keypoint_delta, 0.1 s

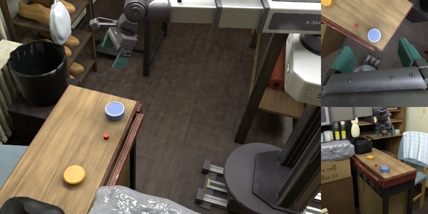R -111 760 907, -39 91 -12, -42 -6 91, 94. Base. Camera 1796, 5 74 67, 100 -6 0

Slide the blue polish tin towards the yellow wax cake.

R488500492487493494513507505 B500500500
